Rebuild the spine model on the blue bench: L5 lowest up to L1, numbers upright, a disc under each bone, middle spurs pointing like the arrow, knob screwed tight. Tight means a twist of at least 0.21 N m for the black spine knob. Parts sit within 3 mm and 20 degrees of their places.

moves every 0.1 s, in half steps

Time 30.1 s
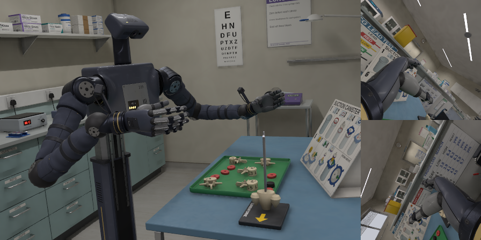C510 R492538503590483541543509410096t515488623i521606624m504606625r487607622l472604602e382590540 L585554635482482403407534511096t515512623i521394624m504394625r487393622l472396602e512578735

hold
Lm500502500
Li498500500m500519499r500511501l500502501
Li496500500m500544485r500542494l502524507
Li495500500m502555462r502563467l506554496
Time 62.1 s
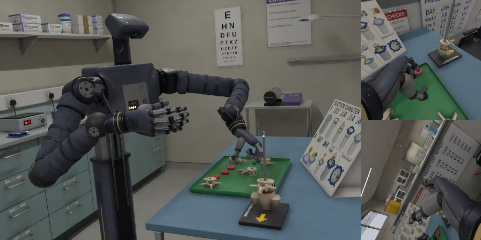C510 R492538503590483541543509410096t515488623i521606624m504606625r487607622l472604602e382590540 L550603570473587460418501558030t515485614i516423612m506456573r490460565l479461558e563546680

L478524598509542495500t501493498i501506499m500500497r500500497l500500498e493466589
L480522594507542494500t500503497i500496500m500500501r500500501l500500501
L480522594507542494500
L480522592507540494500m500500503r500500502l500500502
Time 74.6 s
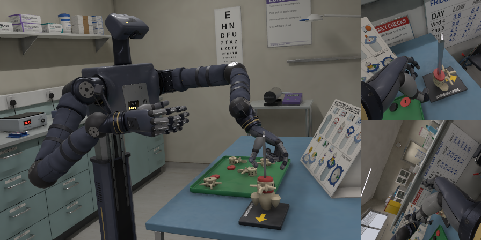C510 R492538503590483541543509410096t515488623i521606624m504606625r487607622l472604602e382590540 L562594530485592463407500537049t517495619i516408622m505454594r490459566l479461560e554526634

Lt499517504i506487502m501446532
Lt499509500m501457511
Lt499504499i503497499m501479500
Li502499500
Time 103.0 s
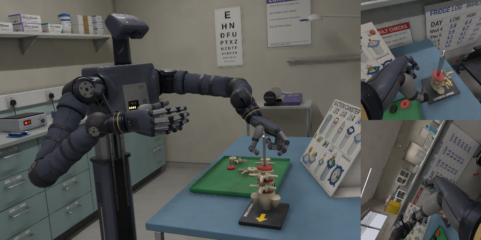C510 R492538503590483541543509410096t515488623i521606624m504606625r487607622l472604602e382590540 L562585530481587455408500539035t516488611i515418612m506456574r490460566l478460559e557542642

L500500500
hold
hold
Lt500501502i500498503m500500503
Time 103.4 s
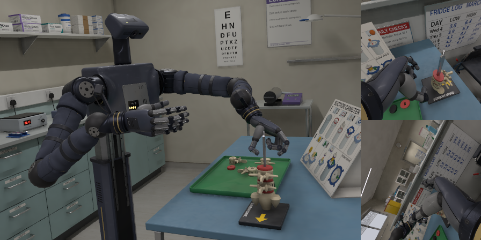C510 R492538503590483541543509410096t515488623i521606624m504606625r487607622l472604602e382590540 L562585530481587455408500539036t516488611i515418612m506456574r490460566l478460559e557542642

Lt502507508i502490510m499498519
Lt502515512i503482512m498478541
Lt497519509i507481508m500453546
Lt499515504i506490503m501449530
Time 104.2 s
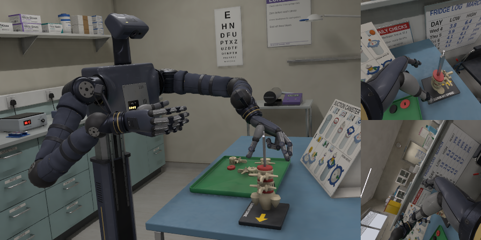C510 R492538503590483541543509410096t515488623i521606624m504606625r487607622l472604602e382590540 L562585530481587455408500539096t516512623i523396625m506396626r490460566l478460559e557542642

L501502503500502500500t499490501i500506500m500506499
L501504512498508499500t500484502i500512501m500512500
L505510528495516502500i500512500m500513500
L508516550490528507500i500511500m500513501
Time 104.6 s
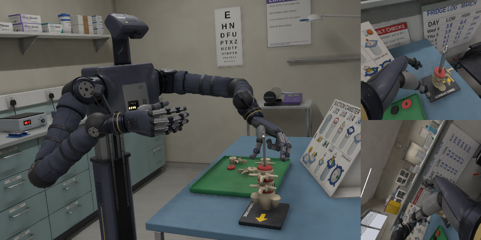C510 R492538503590483541543509410096t515488623i521606624m504606625r487607622l472604602e382590540 L562586534476586455411500546076t515498625i523408626m506407625r490460566l478460559e559543646

L510522566487538509500t500494500i500510500m500512500
L511524573486544511500t500500498i500505500m500505500
L510524575485546513500t500499498i500504500m500504500
L509524572488544512500t500503500i500501500
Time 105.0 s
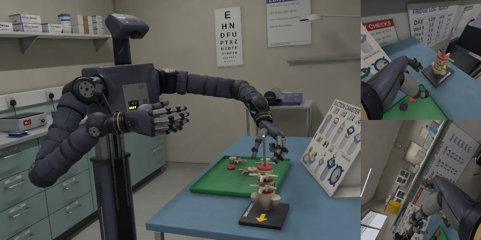C510 R493538503590483541543509410096t515488623i521606624m504606625r487607622l472604602e382590540 L564591549456579458430499572064t515495624i523416626m506416625r490460566l478460559e563546665

L512522567491542511500t500496501i500504500m500505500r500500499
L511520564491540511500t500496500i500501500m500501500r499500500
L511524573492546512500t500498500e484558535
L512530585495554511500t500499499r500500501e485552519
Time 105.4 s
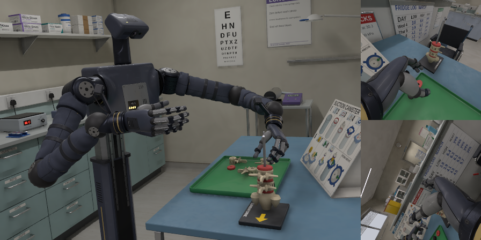C510 R492538503590483541543509410096t515488623i521606624m504606625r487607622l472604602e382590540 L565596565438573471457499590060t515492625i523418626m506418625r490460566l478460559e561554676

L512532591497560507500t500497500e488536503
L508530589498560505500i500502500m500502500r500499500e492524488
L505530590498560504500t500499500i501500500m501500500e497514477
L505530590501560503500t500498500i500501500m500501500e499504469
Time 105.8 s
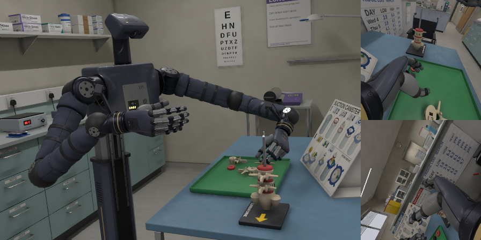C510 R492538503590483541543509410096t515488623i521606624m504606625r487607622l472604602e382590540 L567602583429570495493500600056t515490625i524418626m506418625r490459566l478460559e559560675

L506528584502556501500t500500499i500499500m500499500
L505524572501550498500r500501500
L504518554502538496500
L501512536503526499500
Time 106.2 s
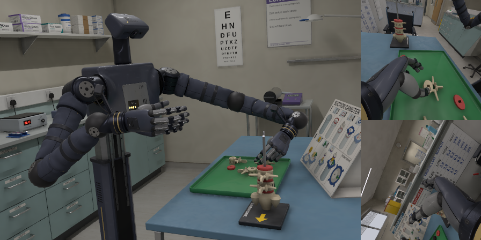C510 R493538503590483541543509410096t515488623i521606624m504606625r487607622l472604602e382590540 L568607600432571520529501596057t515489624i524418626m506417625r490460566l478460559e559560670

L501506518503514499500
L499502506
hold
hold
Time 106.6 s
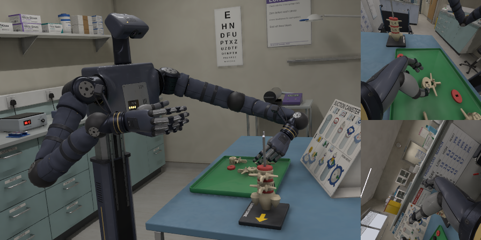C510 R492538503590483541543509410096t515488623i521606624m504606625r487607622l472604602e382590540 L568608602433571523533500594057t515490624i524418626m506417625r490460566l478460559e559560669

L492508503500502500500
L481518507500504500500
L476532509
L476540509500502500500
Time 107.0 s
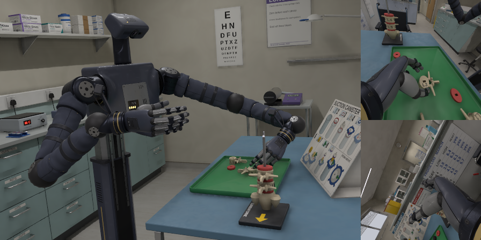C510 R492538503590483541543509410096t515488623i521606624m504606625r487607622l472604602e382590540 L565613603434571525535500594057t515490624i524418626m506417625r490460566l478460559e558562670

L484542506
L495538502t500495501i500504500m500504500
L500526500t500487501i500512500m500512500
L500514500i500512500m500512500
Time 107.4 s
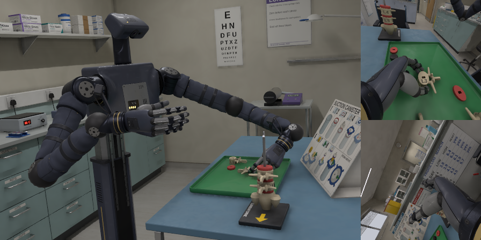C510 R493538503590483541543509410096t515488623i521606624m504606625r487607622l472604602e382590540 L563619603434571525535500594043t515483625i524424626m506425626r490460566l478460559e557565670

Lt500489500i500507500m500507500
Lt500492498i499504499m500501499r500499499
Lt501482496i499508498m500505497r500500497l501500498
Lt501475493i498513497m500510496
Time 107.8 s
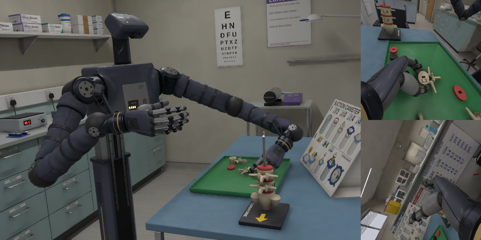C510 R492538503590483541543509410096t515488623i521606624m504606625r487607622l472604602e381590540 L563620604434571525535500594040t516481625i524425626m506426625r490460564l479460558e557566669

Lr500500497l501499497
Lt501474493i498516497m499513497r500500497
Ll500500498
Lr500500497l500500498
L500500500l500500498
L500494500
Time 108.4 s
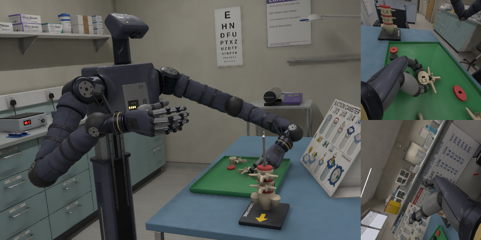C510 R492538503590483541543509410096t515488623i521606624m504606625r487607622l472604602e381590540 L563620603434571525535500594039t515480624i524426626m506427625r490460560l478460554e557566670

L500484500502500501500r500499497l500499498
L501466498501500503500e508482506
L501450494501498507500e508480506
L504438482503488512500r500499499l500499498e506482505
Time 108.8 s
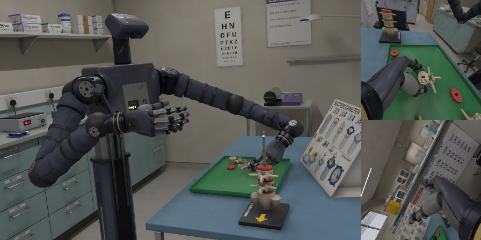C510 R493538503590483541543509410096t515488623i521606624m504606625r487607622l472604602e382590540 L563613603432569525535500594039t515480624i524426626m506427625r490459557l478459552e558563671

L508430468505476518500e507484503
L511424452504464520500e506482511
L510420439503454517500r500498499
L509416432502448510500
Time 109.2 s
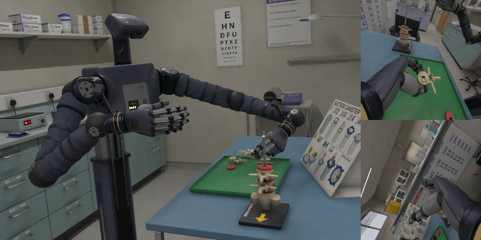C510 R493538503590483541543509410096t515488623i521606624m504606625r487607622l472604602e382590540 L565597593420559509511500599039t515480624i524426626m506427625r490458556l478458551e559559673

L509416432500444504500
L509416432499444502500
L507416431498444499500
L506414428498444499500e511456525
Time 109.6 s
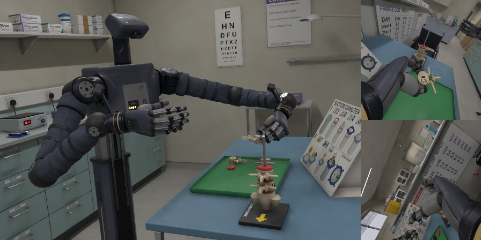C510 R493538503590483541543509410096t515488623i521606624m504606625r487607622l472604602e382590540 L567579576422558477471499596039t515480624i524426626m506427625r490457556l478458550e561554681

L506414428500444500500
L506416428500446500500
L505422426499446497500
L505436421499448497500
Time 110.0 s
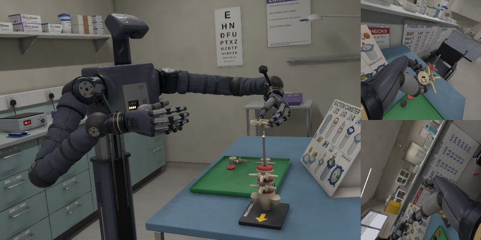C510 R492538503590483541543509410096t515488623i521606624m504606625r487607622l472604602e382590540 L568563562434558452440498580039t515480624i524426626m506427625r490457556l478458550e563542681

L504450418501452498500
L504470409504456495500
L505484401510456492500
L507492398516456490500
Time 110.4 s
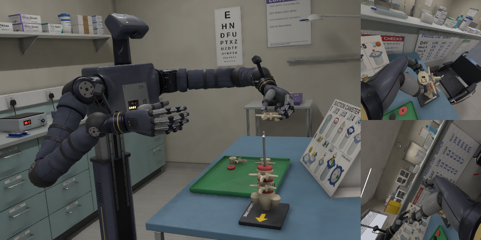C510 R493538503590483541543509410096t515488623i521606624m504606625r487607622l472604602e382590540 L570555541458562433414498552039t515480624i524426626m506427625r490457556l478458550e564532666

L507492402518458489500
L505494421515466491500
L505496445510474493500
L503498473
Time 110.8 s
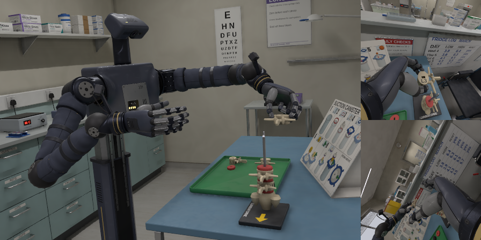C510 R492538503590483541543509410096t515488623i521606624m504606625r487607622l472604602e382590540 L572554524477570432405499531039t515480624i524426626m506427625r490457556l478458550e559528644

L501498492501494498500
hold
hold
L500500500501500498500
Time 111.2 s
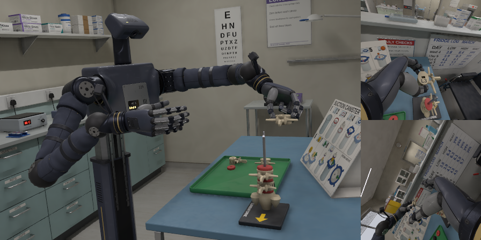C510 R493538503590483541543509410096t515488623i521606624m504606625r487607622l472604602e382590540 L572553522481571432404499527039t515480624i524426626m506427625r490457556l478458550e558527642

hold
L494500499
L484500497
L465500491e495492491
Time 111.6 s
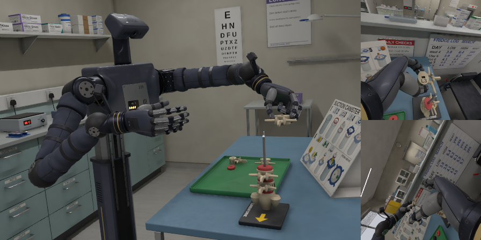C510 R493538503590483541543509410096t515488623i521606624m504606625r487607622l472604602e382590540 L571553522481571432404500527039t515480624i524426626m506427625r490457556l478458550e558527642

L444500483501498498500
L436500482t503474493
L441504484501498498500
L461508489
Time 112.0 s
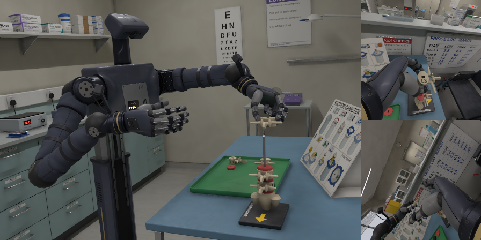C510 R492538503590483541543509410096t515488623i521606624m504606625r487607622l472604602e382590540 L559554519483571432403501525039t515480624i524426626m506427625r490457556l478458550e556526637

L482510496
L496510500
hold
hold
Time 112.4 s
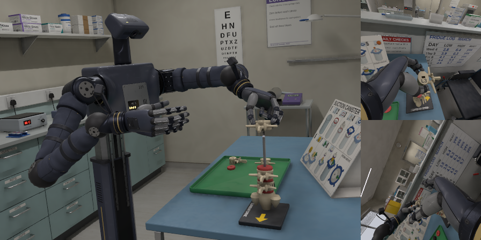C510 R493538503590483541543509410096t515488623i521606624m504606625r487607622l472604602e382590540 L556556518483572432403501525039t515480624i524426626m506427625r490457556l478458550e555527636

hold
L500500500
L502502501
L502504501
L500506500
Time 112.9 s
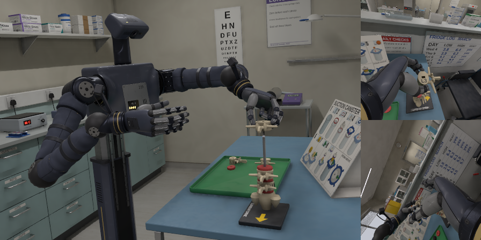C510 R493538503590483541543509410096t515488623i521606624m504606625r487607622l472604602e382590540 L556556518483572432403501525039t515480624i524426626m506427625r490457556l478458550e555528636

L500508500
L500508500
L500506500
hold
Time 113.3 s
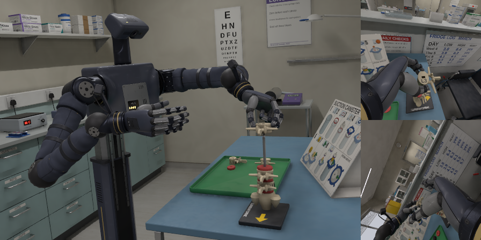C510 R492538503590483541543509410096t515488623i521606624m504606625r487607622l472604602e382590540 L556558518483572432403501525039t515480624i524426626m506427625r490457556l478458550e555529636

L499500502
hold
hold
L500506500
L500514500e500502500
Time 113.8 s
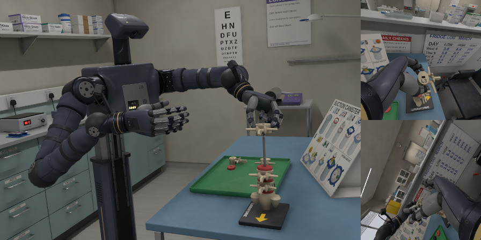C510 R492538503590483541543509410096t515488623i521606624m504606625r487607622l472604602e382590540 L556558518483572432403501525039t515480624i524426626m506427625r490457556l478458550e555529636

L500536500e501512503
L500554500e499526497
L499578502e499540502
L499584502e497542497
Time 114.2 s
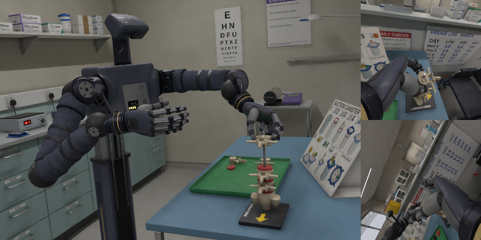C510 R492538503590483541543509410096t515488623i521606624m504606625r487607622l472604602e381590540 L556570518483572432403501525039t515480624i524426626m506427625r490457556l478458550e555534636

L499576502
L499560502t502480495i499512497m501509497
L500534500t500493499i499504499m500503499
L500514500t500501500i500499500m500499500
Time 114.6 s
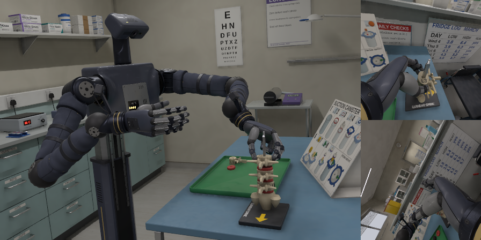C510 R493538503590483541543509410096t515488623i521606624m504606625r487607622l472604602e382590540 L556582518483572432403501525039t515481624i524426626m506427625r490457556l478458550e554541636

L499502502t500502500i500498500m499498500
L499500502t500503500i500497500m500497500
Lt500504500i500496500m500496500
Lt500504500i500495500m500495500r500502504l500502503
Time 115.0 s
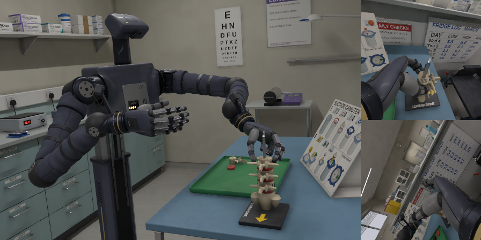C510 R492538503590483541543509410096t515488623i521606624m504606625r487607622l472604602e382590540 L556583518483572432403501525047t515484625i524422626m506424625r490457556l478458550e554542636

Li500498500l501503504
Lt500501500m501498500r500502507l500501504
L500498500r500500504l500501503
L500492500r500500502l500500502
